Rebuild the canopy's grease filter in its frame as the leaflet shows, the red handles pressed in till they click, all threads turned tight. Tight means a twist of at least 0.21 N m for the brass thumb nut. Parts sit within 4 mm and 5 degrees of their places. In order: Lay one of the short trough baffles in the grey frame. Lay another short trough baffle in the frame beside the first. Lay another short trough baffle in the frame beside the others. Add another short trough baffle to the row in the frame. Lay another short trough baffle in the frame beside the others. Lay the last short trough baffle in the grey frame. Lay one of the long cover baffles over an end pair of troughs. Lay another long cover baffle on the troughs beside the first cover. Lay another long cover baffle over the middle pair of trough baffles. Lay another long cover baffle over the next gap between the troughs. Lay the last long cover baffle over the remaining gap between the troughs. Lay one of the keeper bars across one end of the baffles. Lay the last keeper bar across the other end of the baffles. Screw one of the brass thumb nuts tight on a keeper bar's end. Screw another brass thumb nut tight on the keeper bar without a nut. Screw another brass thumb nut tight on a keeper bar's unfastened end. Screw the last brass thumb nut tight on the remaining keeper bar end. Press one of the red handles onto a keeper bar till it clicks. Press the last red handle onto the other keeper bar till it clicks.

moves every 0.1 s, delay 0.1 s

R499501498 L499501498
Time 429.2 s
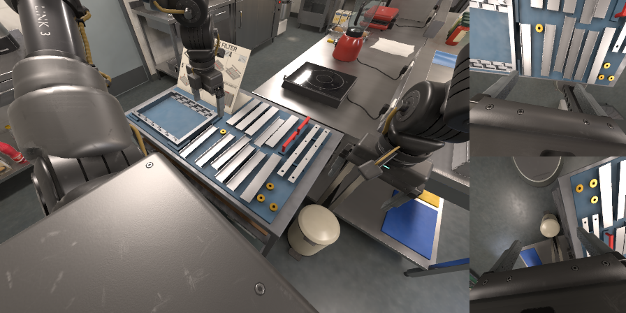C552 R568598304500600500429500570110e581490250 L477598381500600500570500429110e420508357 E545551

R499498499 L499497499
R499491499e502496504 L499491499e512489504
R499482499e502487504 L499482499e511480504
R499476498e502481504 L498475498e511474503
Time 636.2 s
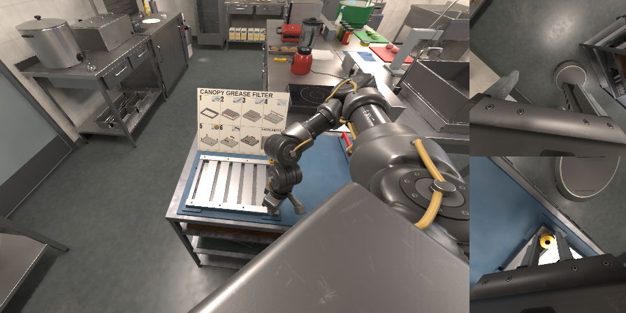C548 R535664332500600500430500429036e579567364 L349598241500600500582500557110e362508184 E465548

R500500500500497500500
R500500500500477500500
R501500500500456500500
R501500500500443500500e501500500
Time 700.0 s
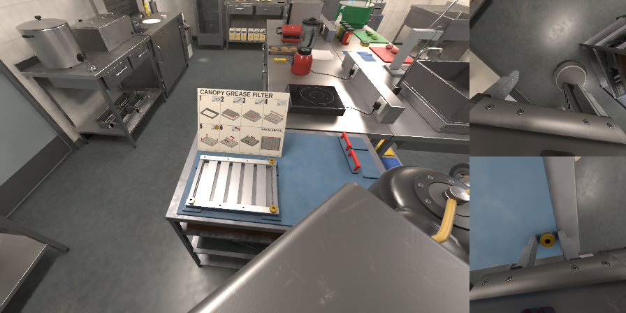C548 R656673322500600500599500489042e644560280 L349598241500600500582500557110e362508184 E465548

hold
R500499499500500500460
R500499499500500500460
R500500500500500500460
hold
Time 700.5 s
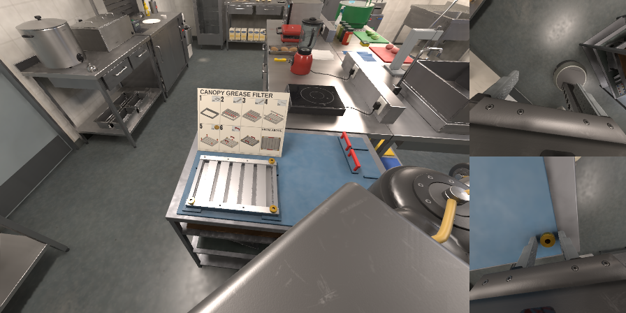C548 R656673322500600500599500489042e644560279 L349598241500600500582500557110e362508184 E465548

hold
hold
R500500500500500500472
hold
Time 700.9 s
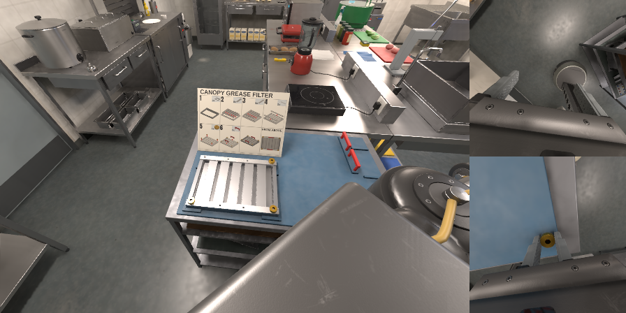C548 R656673322500600500599500489027e644560279 L349598241500600500582500557110e362508184 E465548

R500493500
R500481500
R499471499
R497468500
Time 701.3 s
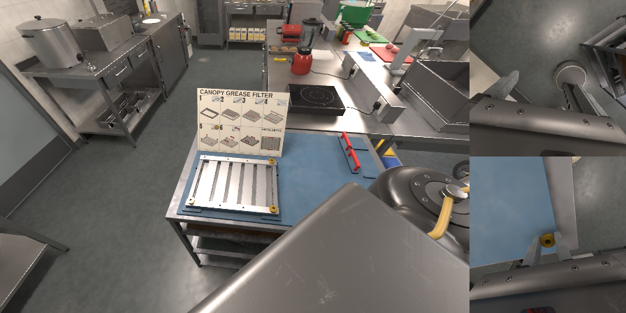C548 R656668322500600500599500489027e644557278 L349598241500600500582500557110e361508184 E465548

R493472502500499500500
R488481505500497500500e500491495
R479489509500494500500e500495500
R469494513500489500500e500496507
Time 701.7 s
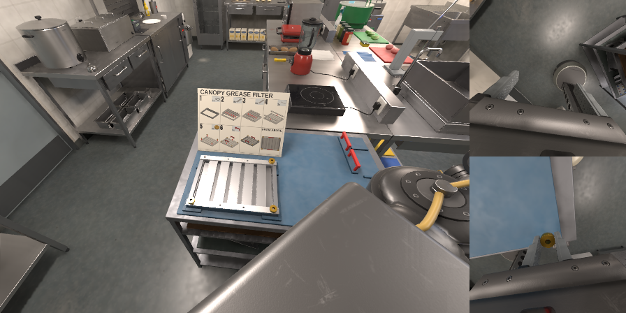C548 R653658323500600500600500492027e645550276 L349598241500600500582500557110e362508184 E465548

R459497517500485501500e499498516
R452499520500483501500e499500521
R448500520499482500500e498503527
R447499521500482500500e496503533
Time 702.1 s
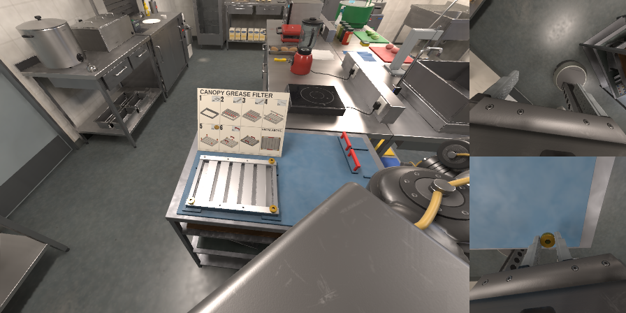C548 R636657330500600500599500513027e644550281 L349599241500600500582500557110e362508184 E465548

R446500522500482500500e495507535
R447500521500483500500
R447500521500483500500
R447500520500482501500
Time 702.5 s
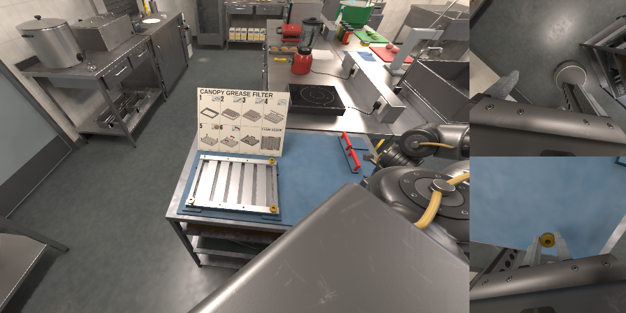C548 R614656339500600500593500537027e642551296 L349598241500600500582500557110e362508184 E465548

R447500521500482501500
R447500521500482500500
R447499521500483500500
R447499521500483500500
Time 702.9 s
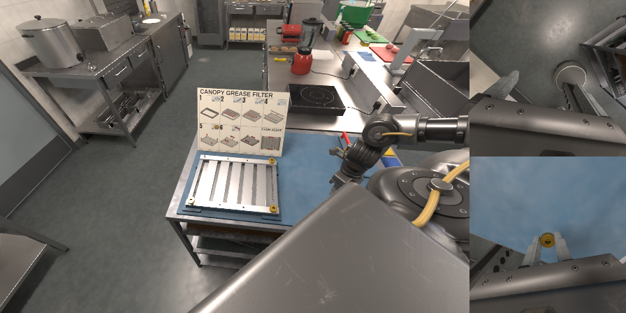C548 R592657348500600500580500560027e635554315 L349598241500600500582500557110e362508184 E465548

R447500521500482500500
R447500521500482500500
R447500521500483500500e460508546
R447499521500483500500e456504544
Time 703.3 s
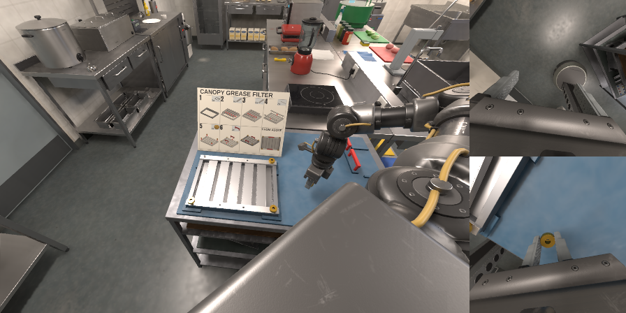C548 R570657356500600500563500578027e622558335 L349598241500600500582500557110e362508184 E465548

R447499521500482500500
R447500521500482500500
R447500521500482500500
R447499521500482500500
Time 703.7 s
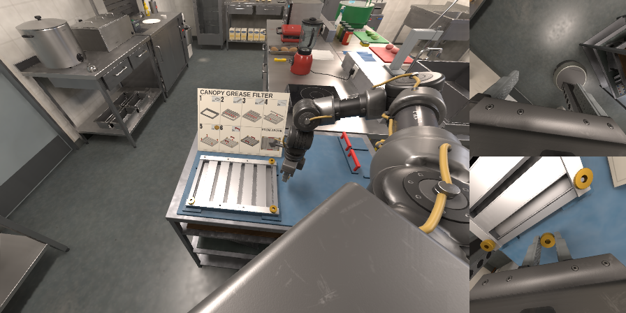C548 R549657365500600500542500591027e604561352 L349599241500600500582500557110e362508184 E465548

R447499521500482500500
R447500520500483501500
R447500521501483501500e448499519
R448499521501483500500
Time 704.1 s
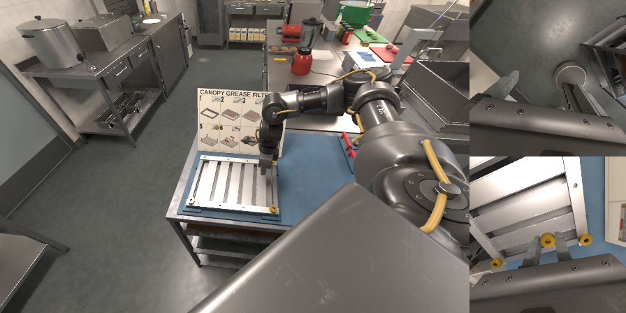C548 R527657374500600499517501598027e583562363 L349599241500600500582500557110e362508184 E465548

R447498521501482500500
R447499520500482500500
R448500521500482500500
R447500521501483500500
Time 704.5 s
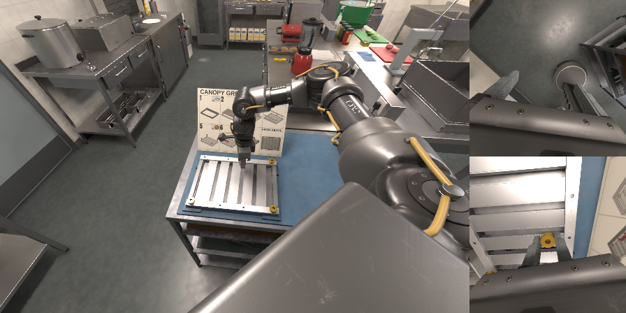C548 R505657382500600499492501600027e561562369 L349598241500600500582500557110e362508184 E465548

R448499521501483501500
R447499521501482501500
R448499521500482500500
R449500519500483500500
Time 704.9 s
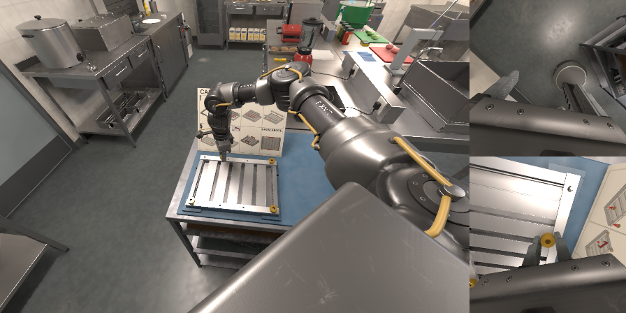C548 R483657391500600500467500594027e537562368 L349598241500600500582500557110e362508184 E465548

R456500517501485500500
R467502513501487500500
R479504509501491500500
R487507506
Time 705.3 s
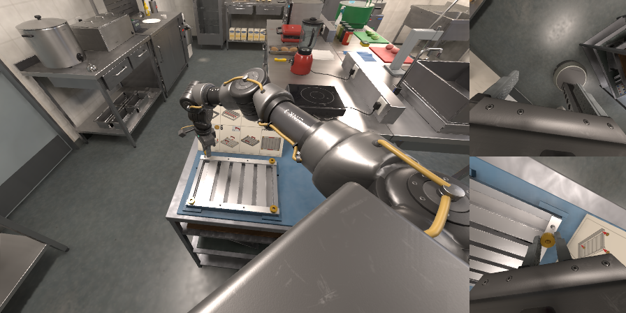C548 R467657398500600499448501586027e512564361 L349599241500600500582500557110e362508184 E465548

R492507504
hold
hold
hold
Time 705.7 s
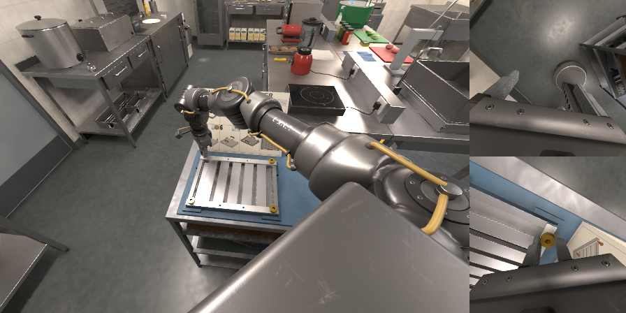C548 R464660399500600500447500585027e504567357 L349598241500600500582500557110e362508184 E465548

hold
R501503500
R501505501
R501506500
R500505500
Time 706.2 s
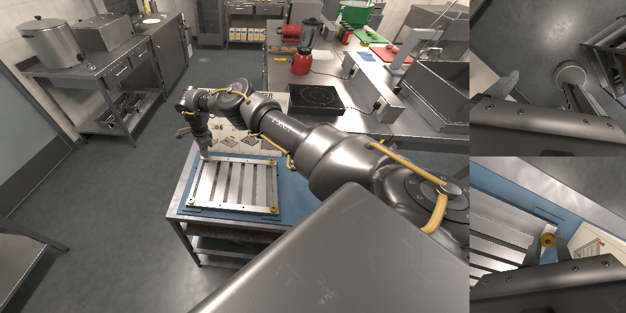C548 R464661399500600500447500585027e503568357 L349598241500600500582500557110e362508184 E465548

R500505500
R500504500
hold
hold
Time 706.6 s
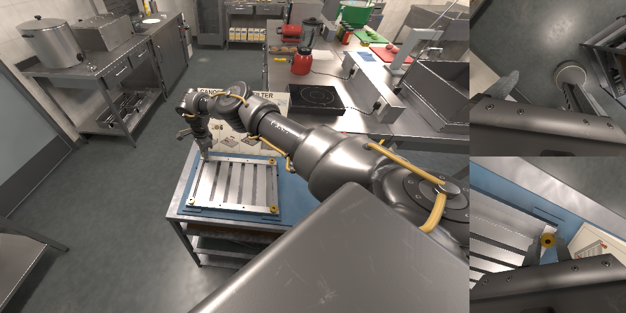C548 R464663399500600500447500585027e503570356 L349598241500600500582500557110e362508184 E465548

R500501499500522500500
R500501499500545500500
R500501499500556500500
R500501499500558500500e493507494
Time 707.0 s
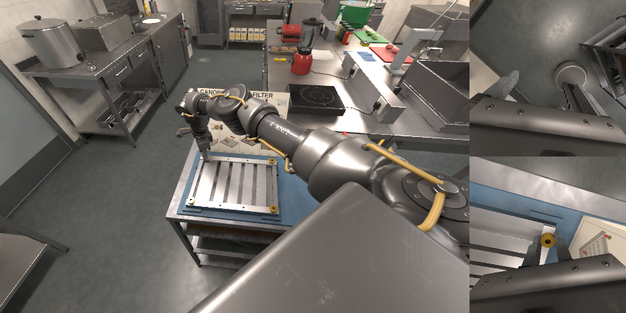C548 R464663399500600500464500593027e502571355 L349598241500600500582500557110e362508184 E465548

R500501499500558500500e496504497
R500501499500558500500e498502499
R500501499500557500500e499501499
R500501499500557500500e499501498
